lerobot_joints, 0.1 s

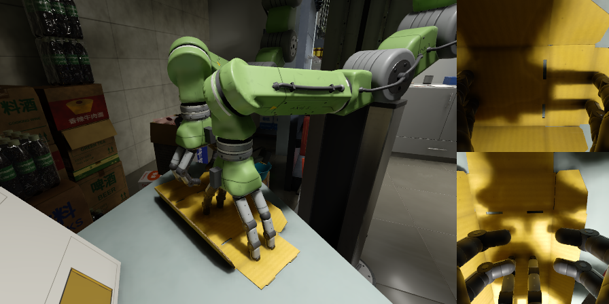R joints -18 1 44 60 129 137 -37, 496 -58 54, -4 0 -100, -100 -6 4, 43, tips 18 -29 130, 18 30 131, -18 30 130, -18 -28 130. L joints -16 -5 55 44 142 115 68, 510 74 13, 1 0 -100, 0 100 0, 126, tips 18 75 146, 18 -74 147, -18 -74 146, -18 74 147. Torso joints 757. Base. Camera 722 330 304, -57 -73 -38, -78 62 -2
{"right_j1.pos": -18.1, "right_j2.pos": 0.7, "right_j3.pos": 44.1, "right_j4.pos": 60.1, "right_j5.pos": 129.0, "right_j6.pos": 137.0, "right_j7.pos": -36.9, "right_grip.pos": 34, "right_thumb_x.pos": 18.4, "right_thumb_y.pos": -28.9, "right_thumb_z.pos": 130.2, "right_index_x.pos": 18.4, "right_index_y.pos": 30.2, "right_index_z.pos": 130.7, "right_middle_x.pos": -18.4, "right_middle_y.pos": 30.0, "right_middle_z.pos": 130.1, "right_ring_x.pos": -18.4, "right_ring_y.pos": -28.3, "right_ring_z.pos": 130.2, "left_j1.pos": -15.9, "left_j2.pos": -4.5, "left_j3.pos": 55.0, "left_j4.pos": 44.0, "left_j5.pos": 141.6, "left_j6.pos": 115.5, "left_j7.pos": 67.8, "left_grip.pos": 100, "left_thumb_x.pos": 18.3, "left_thumb_y.pos": 74.5, "left_thumb_z.pos": 146.0, "left_index_x.pos": 18.4, "left_index_y.pos": -74.1, "left_index_z.pos": 146.7, "left_middle_x.pos": -18.4, "left_middle_y.pos": -74.1, "left_middle_z.pos": 146.4, "left_ring_x.pos": -18.4, "left_ring_y.pos": 74.1, "left_ring_z.pos": 146.5, "t1.pos": 757.2, "forward.pos": 0.0, "left.pos": 0.0, "turn_left.pos": 0.0}

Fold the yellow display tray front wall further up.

{"right_j1.pos": -20.5, "right_j2.pos": -11.5, "right_j3.pos": 46.4, "right_j4.pos": 72.6, "right_j5.pos": 129.6, "right_j6.pos": 134.1, "right_j7.pos": -32.9, "right_grip.pos": 35, "right_thumb_x.pos": 18.4, "right_thumb_y.pos": -30.3, "right_thumb_z.pos": 131.0, "right_index_x.pos": 18.4, "right_index_y.pos": 30.5, "right_index_z.pos": 130.8, "right_middle_x.pos": -18.4, "right_middle_y.pos": 29.7, "right_middle_z.pos": 130.4, "right_ring_x.pos": -18.4, "right_ring_y.pos": -30.0, "right_ring_z.pos": 130.6, "left_j1.pos": -15.8, "left_j2.pos": -4.2, "left_j3.pos": 53.1, "left_j4.pos": 43.8, "left_j5.pos": 142.7, "left_j6.pos": 113.4, "left_j7.pos": 69.1, "left_grip.pos": 93, "left_thumb_x.pos": 19.2, "left_thumb_y.pos": 69.5, "left_thumb_z.pos": 148.0, "left_index_x.pos": 18.4, "left_index_y.pos": -67.9, "left_index_z.pos": 148.9, "left_middle_x.pos": -18.4, "left_middle_y.pos": -71.2, "left_middle_z.pos": 147.5, "left_ring_x.pos": -18.4, "left_ring_y.pos": 72.8, "left_ring_z.pos": 147.5, "t1.pos": 756.3, "forward.pos": 0.1, "left.pos": 0.0, "turn_left.pos": 0.0}
